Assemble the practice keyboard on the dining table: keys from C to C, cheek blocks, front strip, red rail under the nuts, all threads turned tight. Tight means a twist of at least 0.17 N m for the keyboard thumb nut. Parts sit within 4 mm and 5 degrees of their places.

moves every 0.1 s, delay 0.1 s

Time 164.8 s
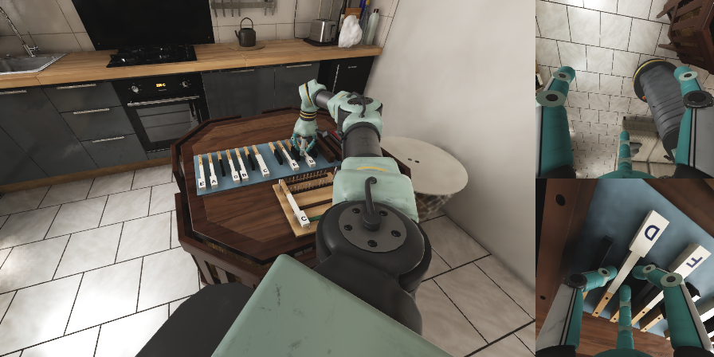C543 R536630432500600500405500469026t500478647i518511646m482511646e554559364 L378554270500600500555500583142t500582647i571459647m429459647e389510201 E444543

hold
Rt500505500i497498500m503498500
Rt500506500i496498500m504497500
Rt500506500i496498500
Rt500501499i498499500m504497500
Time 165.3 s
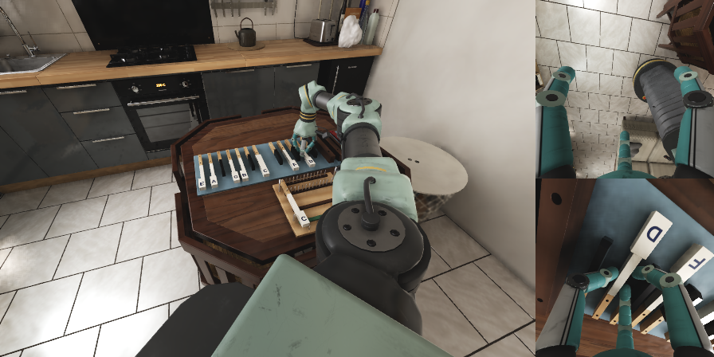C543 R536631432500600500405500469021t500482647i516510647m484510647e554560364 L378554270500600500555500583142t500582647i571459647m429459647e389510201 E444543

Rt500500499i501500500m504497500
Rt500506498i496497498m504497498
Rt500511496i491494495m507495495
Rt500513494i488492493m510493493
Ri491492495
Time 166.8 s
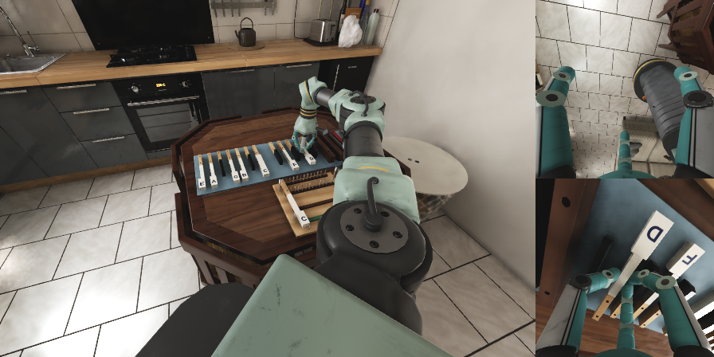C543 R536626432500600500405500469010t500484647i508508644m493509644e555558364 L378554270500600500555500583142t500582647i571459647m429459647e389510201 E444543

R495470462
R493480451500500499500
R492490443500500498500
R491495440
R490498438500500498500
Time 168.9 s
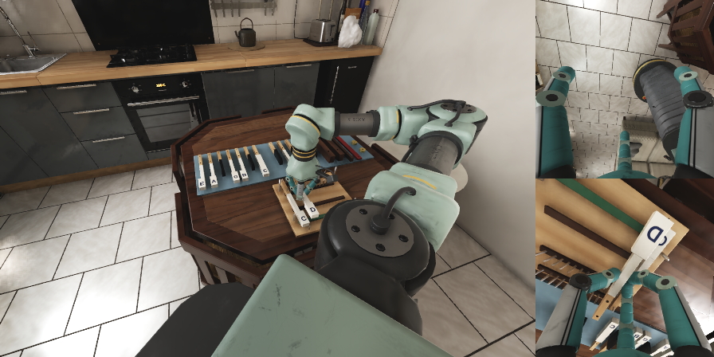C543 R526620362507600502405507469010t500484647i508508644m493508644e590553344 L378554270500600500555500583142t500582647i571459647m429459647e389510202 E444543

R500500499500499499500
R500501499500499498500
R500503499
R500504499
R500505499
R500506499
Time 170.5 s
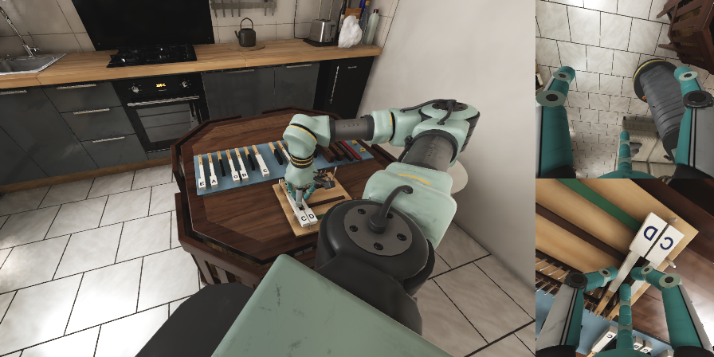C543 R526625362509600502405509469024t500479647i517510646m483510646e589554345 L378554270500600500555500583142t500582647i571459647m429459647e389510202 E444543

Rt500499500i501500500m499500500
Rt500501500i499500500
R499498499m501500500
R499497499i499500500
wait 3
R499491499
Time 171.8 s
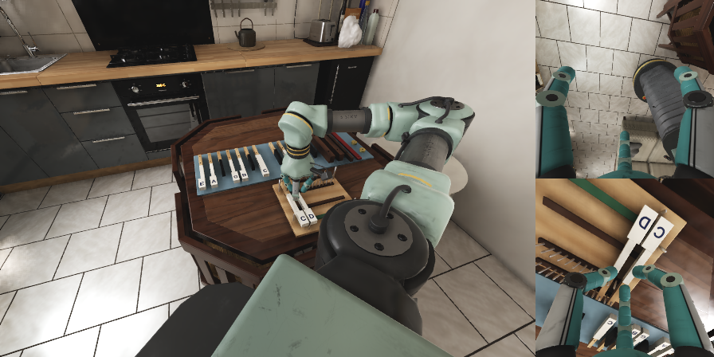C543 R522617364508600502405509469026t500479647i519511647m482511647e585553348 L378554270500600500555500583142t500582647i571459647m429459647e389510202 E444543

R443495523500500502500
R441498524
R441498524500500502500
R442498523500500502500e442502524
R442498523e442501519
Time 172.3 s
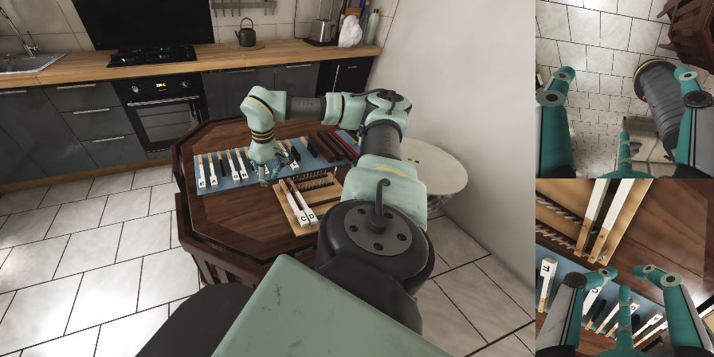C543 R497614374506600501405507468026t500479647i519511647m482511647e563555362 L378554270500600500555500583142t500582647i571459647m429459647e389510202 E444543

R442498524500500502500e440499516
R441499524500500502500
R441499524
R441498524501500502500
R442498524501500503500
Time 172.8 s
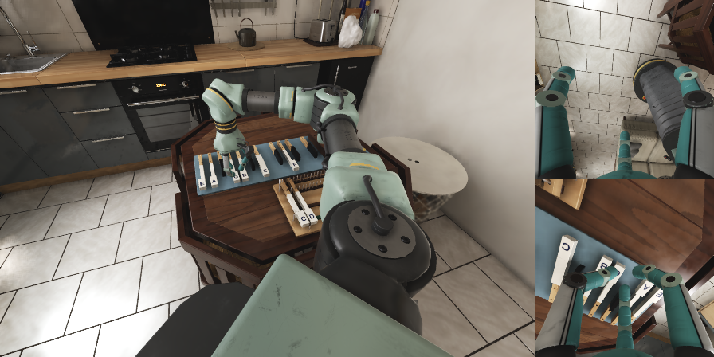C543 R470614385504600500405504469026t500479647i519511647m482511647e536555368 L378554270500600500555500583142t500582647i571459647m429459647e389510201 E444543

R442498524
R443499523500500502500
R449505520
R459512516501500502500
R476519509
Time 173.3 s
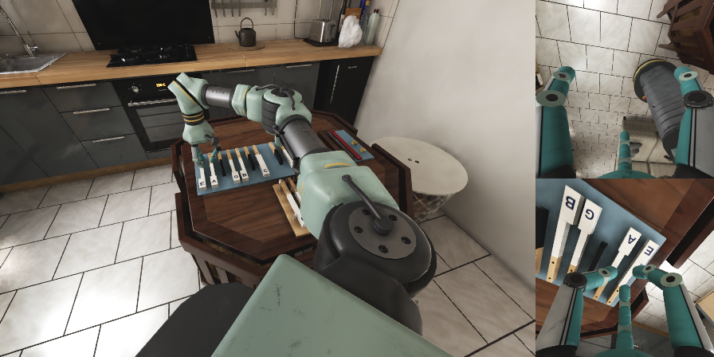C543 R443615396502600499405501469026t500479647i519511647m482511647e506555366 L378554270500600500555500583142t500582647i571459647m429459647e390510201 E444543

R489519504
R498514501
hold
R501501499
hold
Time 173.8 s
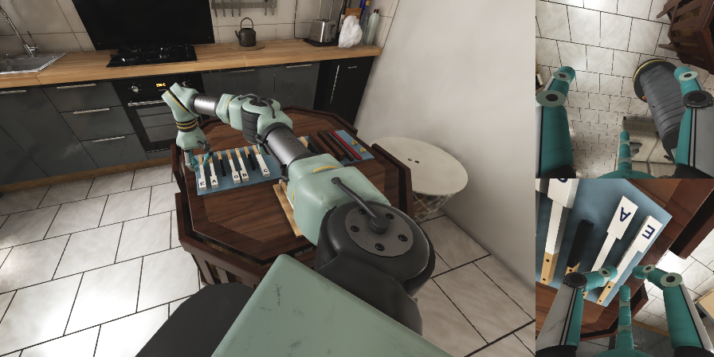C543 R437622399500600500405500469026t500479647i519511647m482511647e498560363 L379554270500600500555500583142t500582647i571459647m429459647e390510201 E444543

hold
hold
hold
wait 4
R501503498
R502507498
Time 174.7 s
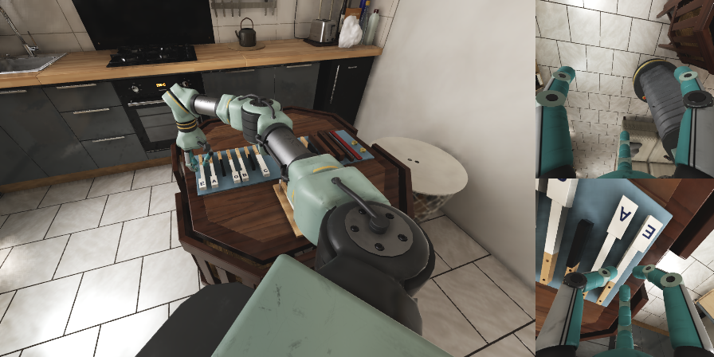C543 R437622399500600500405500469026t500479647i519511647m482511647e498560363 L379554270500600500555500583142t500582647i571459647m429459647e390510201 E444543

R502514498499501500500
R501517499
R500517499
R500513498
hold
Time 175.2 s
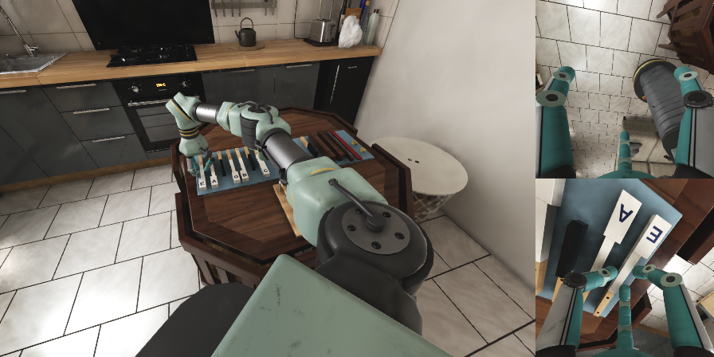C543 R437630400500600499405500469026t500479647i519511647m482511647e497563363 L379554270500600500555500583142t500582647i571459647m429459647e390510201 E444543

R501501498
hold
Rt500504500i496498500m504498500
Rt500505500i495497500m505497500
Rt500505500i495497500m505497500
Rt500500499m505497500
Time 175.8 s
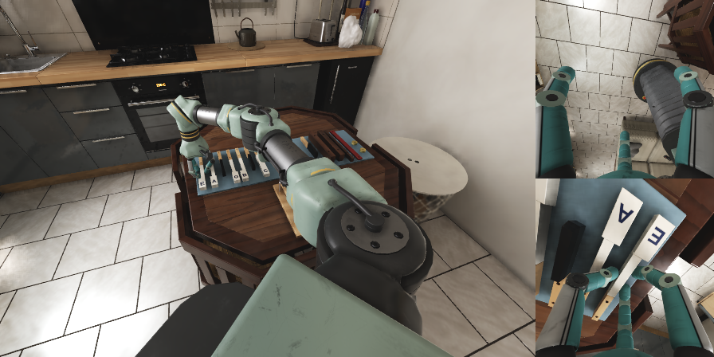C543 R437631399500600500405500469021t500482647i516509647m484509647e497565362 L379554270500600500555500583142t500582647i571459647m429459647e390510201 E444543

Rt500500499i500500499m506496499
Rm506496499
Rt500503499i496497498m503498498
Rt500508497i491494496m506496496
Rt500511496i487492494m509493494
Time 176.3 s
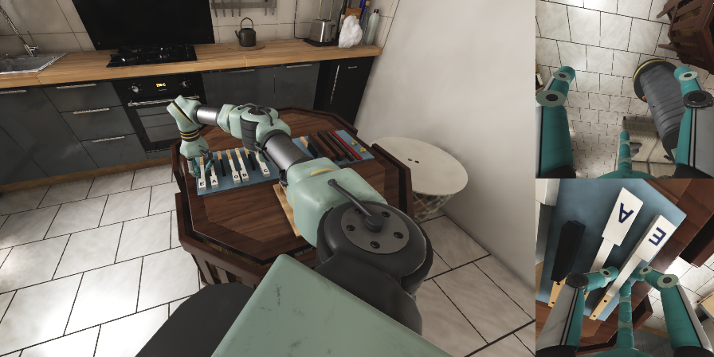C543 R437631399500600500405500469016t500481647i514508646m490507647e497565362 L379554270500600500555500583142t500582647i571459647m429459647e390510201 E444543

Rt500512495m509492494
Ri494493496m507492495
Rt500510495i493493495m508493494
hold
hold
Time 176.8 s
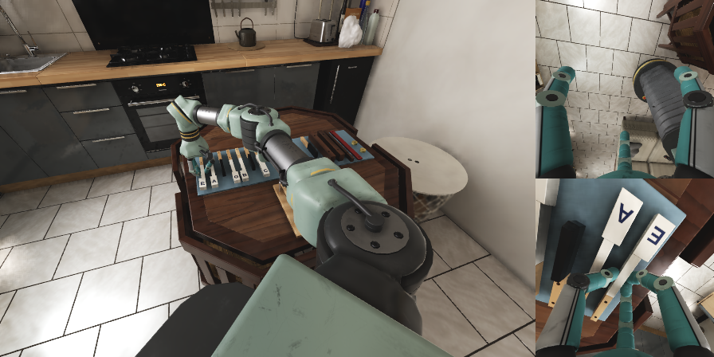C543 R437631399500600499405500469008t500482646i507507644m493507645e497565362 L379554270500600500555500583142t500582647i571459647m429459647e390510201 E444543

R500496498
R501492498
R501486498
R503479498
R509466495
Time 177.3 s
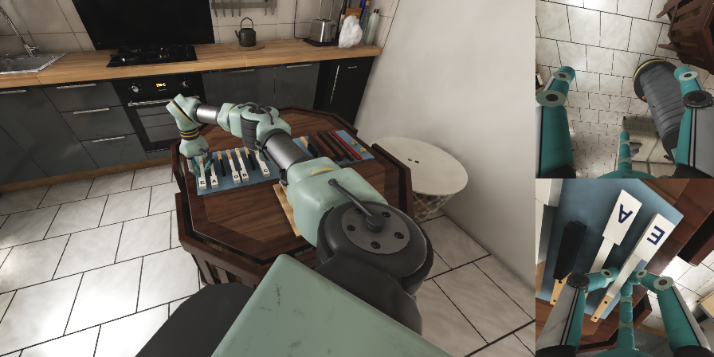C543 R437629399500600499405500469008t500482646i507507644m494507645e497564363 L379554270500600500555500583142t500582647i571459647m429459647e390510201 E444543

R518456492
R532457487
R544467482500500499500
R554481478500500498500
R558490477
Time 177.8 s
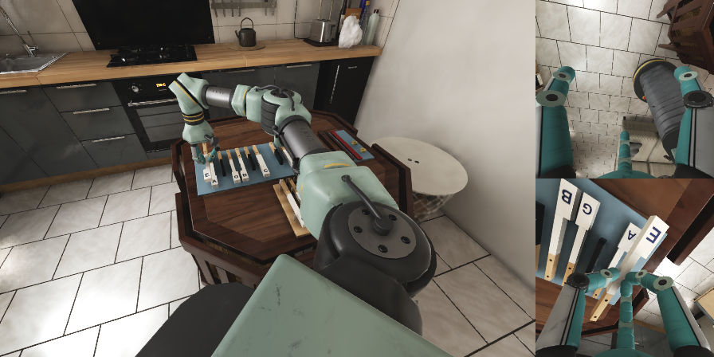C543 R447614396500600500405500469006t500484646i506506644m494506644e512555367 L379554270500600500555500583142t500582647i571459647m429459647e390510201 E444543

R559496477t500504499i499497499m501497499
R559498476500500499500
R559499476500500498500
R559499476
R558499477499500498500
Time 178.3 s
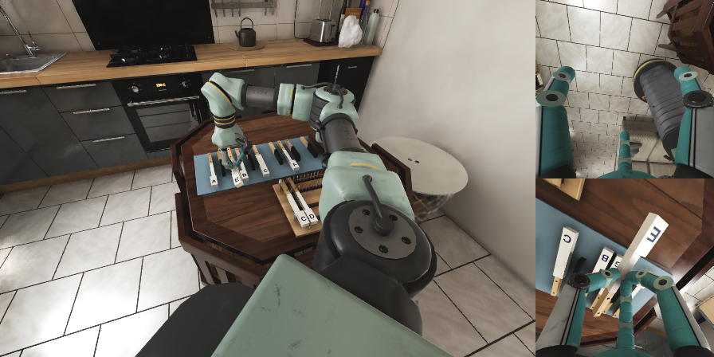C543 R473611386502600501405502469007t500484646i507506644m494506645e541555368 L378554270500600500555500583142t500582647i571459647m429459647e389510201 E444543

R558499477
R558498477500500498500
R559498476
R559498476
R559499476500500499500
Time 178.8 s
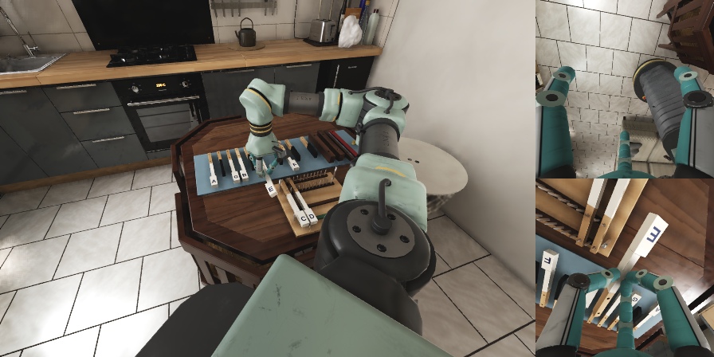C543 R500612376504600501405504469007t500484646i507506644m494506645e566554360 L378554270500600500555500583142t500582647i571459647m429459647e389510201 E444543

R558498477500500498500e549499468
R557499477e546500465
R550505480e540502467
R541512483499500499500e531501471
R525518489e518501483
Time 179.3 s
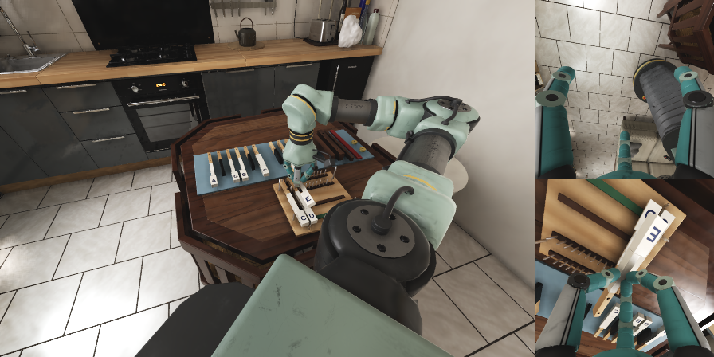C543 R526612367506600502405506469007t500484646i507506644m494506645e590553344 L378554270500600500555500583142t500582647i571459647m429459647e389509202 E444543

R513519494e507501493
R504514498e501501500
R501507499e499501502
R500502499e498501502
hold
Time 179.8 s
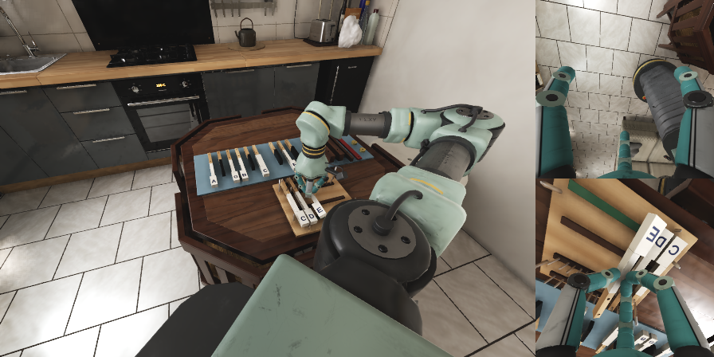C543 R533619364506600501405506469007t500484646i507506645m494506645e595554339 L378554270500600500555500583142t500582647i571459647m429459647e389510202 E444543

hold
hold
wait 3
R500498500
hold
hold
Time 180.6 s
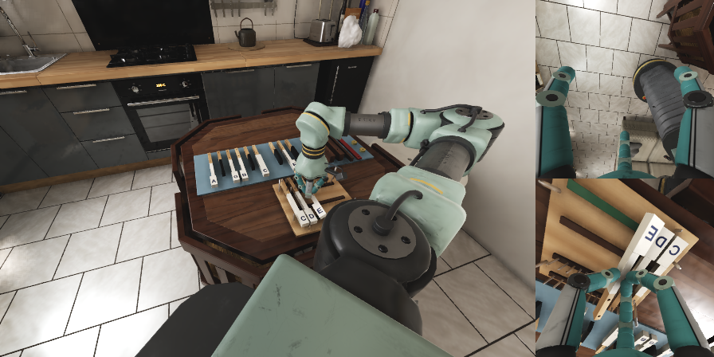C543 R532620364506600501405506469007t500484646i507506645m494506645e595554339 L378554270500600500555500583142t500582647i571459647m429459647e389510202 E444543

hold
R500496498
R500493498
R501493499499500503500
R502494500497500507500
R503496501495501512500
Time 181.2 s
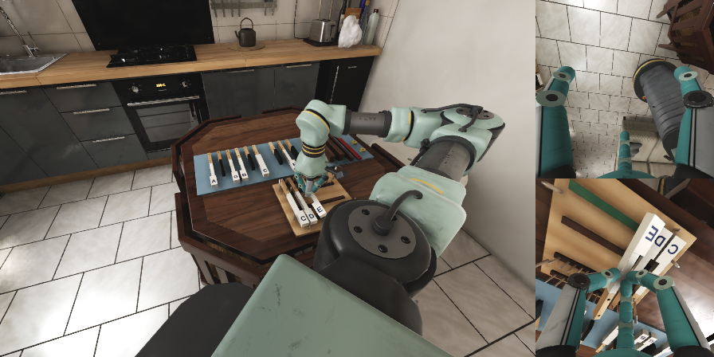C543 R532618364506600500405506469007t500484646i507506645m494506645e595554339 L378554270500600500555500583142t500582647i571459647m429459647e389510202 E444543

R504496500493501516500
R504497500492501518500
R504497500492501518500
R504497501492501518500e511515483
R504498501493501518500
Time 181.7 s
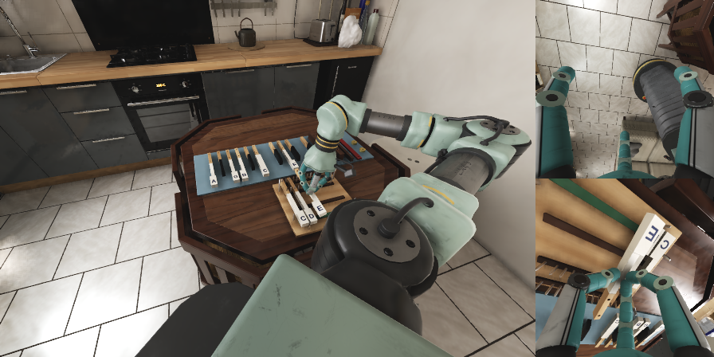C543 R533617364483598489406480471007t500484646i507506645m494506645e602557331 L378554270500600500555500583142t500582647i571459647m429459647e389510202 E444543

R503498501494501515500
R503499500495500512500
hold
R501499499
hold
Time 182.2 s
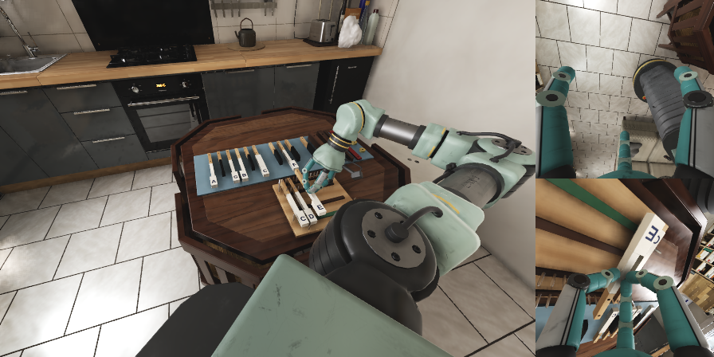C543 R534617365462590480413458475007t500484646i507506645m494506645e605563325 L378554270500600500555500583142t500582647i571459647m429459647e389510202 E444543

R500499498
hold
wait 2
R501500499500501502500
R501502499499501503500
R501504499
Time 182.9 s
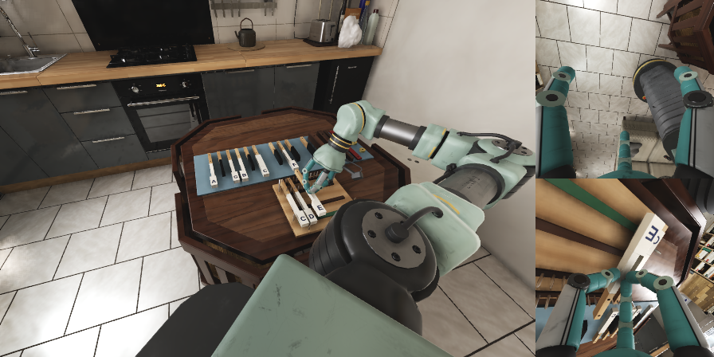C543 R534618365461590480413457475007t500484646i507506645m494506645e605563325 L378554270500600500555500583142t500582647i571459647m429459647e389510202 E444543

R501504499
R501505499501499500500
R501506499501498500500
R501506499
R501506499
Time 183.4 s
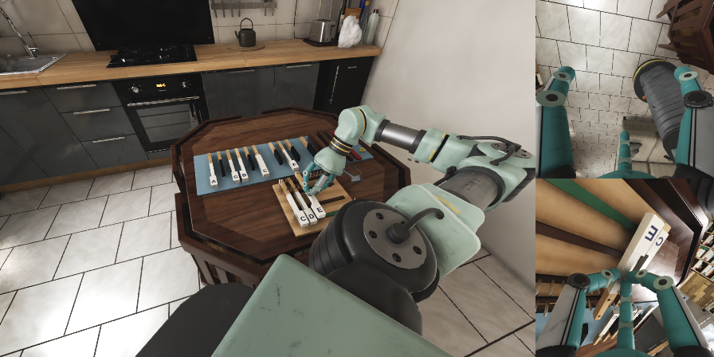C543 R534620365459589480414455475007t500484646i507506645m494506645e605564324 L378554270500600500555500583142t500582647i571459647m429459647e389510202 E444543

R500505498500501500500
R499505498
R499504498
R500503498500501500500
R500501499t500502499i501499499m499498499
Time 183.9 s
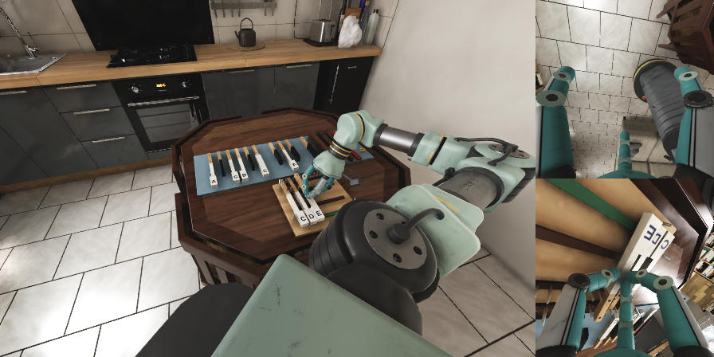C543 R534624365459589480414455475007t500484646i507506645m494506645e605565324 L378554270500600500555500583142t500582647i571459647m429459647e389510202 E444543

R500500499t500498500i507502501m493502501
Rt500495501i510504502m489504502
Rt500495501i509504502m489504502
hold
Rm497501500
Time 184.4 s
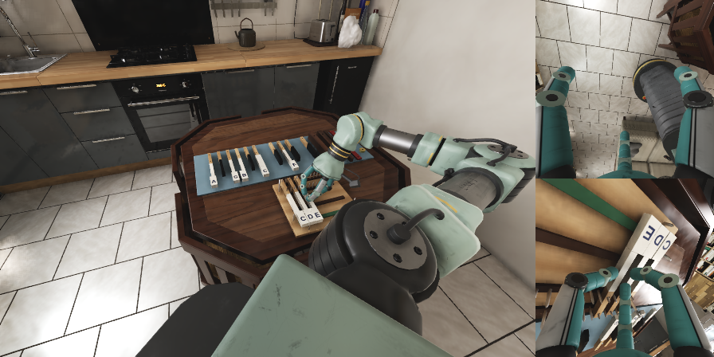C543 R534624365459589480414455476022t500480647i516509646m484510646e605565324 L378554270500600500555500583142t500582647i571459647m429459647e389510202 E444543

hold
R500498498
R499497498
hold
hold
hold
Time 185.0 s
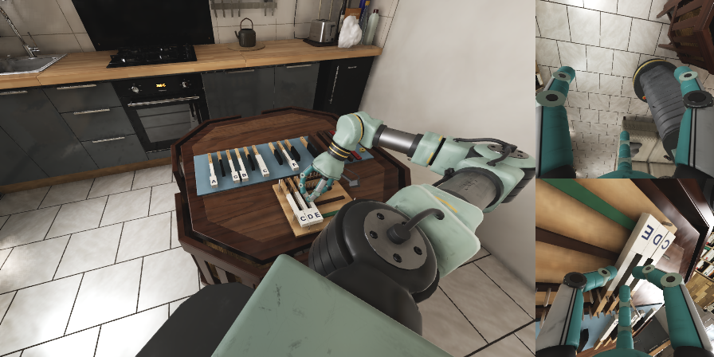C543 R534624365459589480414455476026t500479647i518510646m481511646e605565324 L378554270500600500555500583142t500582647i571459647m429459647e389510202 E444543

R500490500
R499483502500500499500e498499504
R496480512501500497500e492495514
R493483525503499495500
R489489542504499492500
R486495553505499489500
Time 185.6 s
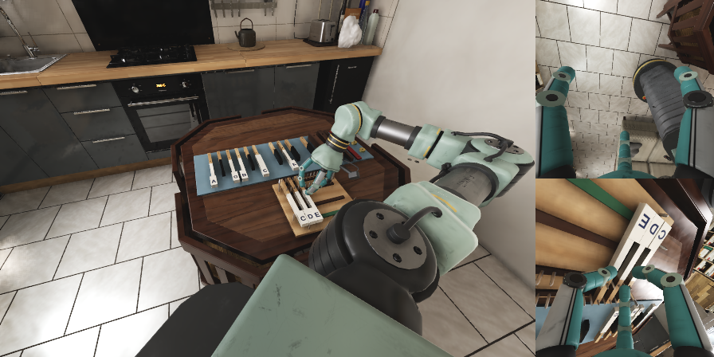C543 R532618369462591482413458475026t500478647i518510646m481511646e603563328 L378554270500600500555500583142t500582647i571459647m429459647e389510202 E444543

R484498560506499488500
R484498561507499487500
R484497561507500488500
R484498560507500488500
R484498560507500488500
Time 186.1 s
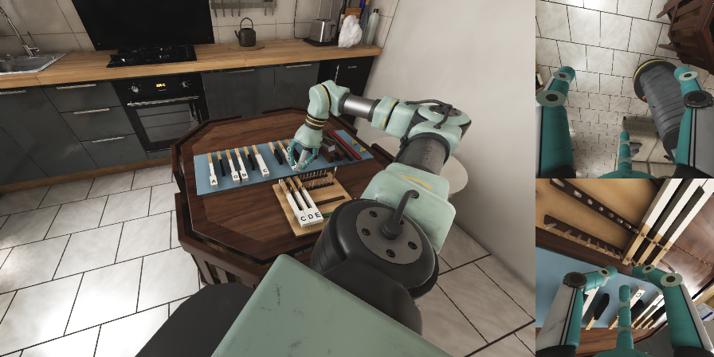C543 R526617396479597489407477471026t500478647i518510646m481511646e585556348 L378554270500600500555500583142t500582647i571459647m429459647e389510202 E444543

R484498559507499487500
R485499554506499488500
R488502546505499490500
R493508530504500494500
R498512515503500496500
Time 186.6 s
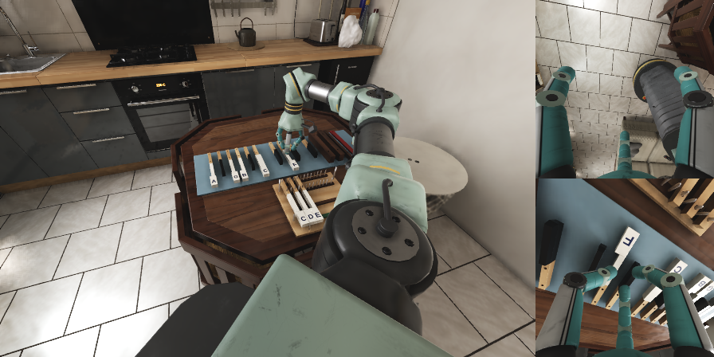C543 R519618422497600497405496469026t500478647i518510646m481511646e559554363 L378554270500600500555500583142t500582647i571459647m429459647e389510201 E444543

R501510504
R501505500
hold
hold
hold
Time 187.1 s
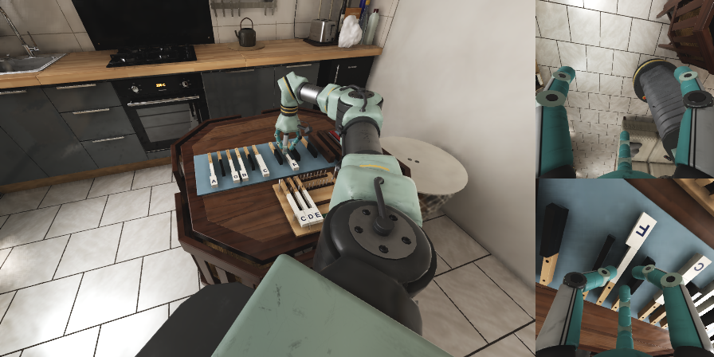C543 R518622426500600499405500469026t500478647i518510646m481511646e553556365 L378554270500600500555500583142t500582647i571459647m429459647e389510201 E444543

hold
hold
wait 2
R500502499
R500507499e496499501
R500514500501500501500
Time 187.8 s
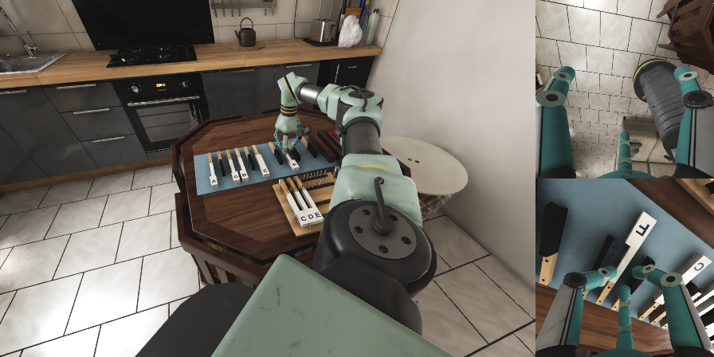C543 R518622426500600500405500468026t500478647i518510646m481511646e553556365 L378554270500600500555500583142t500582647i571459647m429459647e389510201 E444543

R500517500
R501517499
R501513499
hold
R500501499
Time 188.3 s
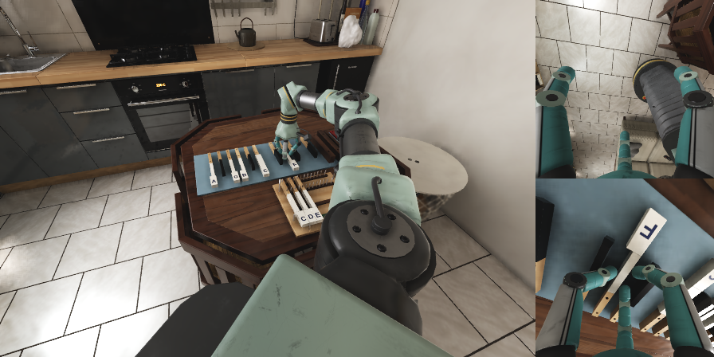C543 R518630426500600500405500468026t500478647i518510646m481511646e552557365 L378554270500600500555500583142t500582647i571459647m429459647e389510201 E444543

hold
Rt500505500i497498500m503498500
Ri496498500m504498500
Rt500506500i496498500
Ri496498500m504498500
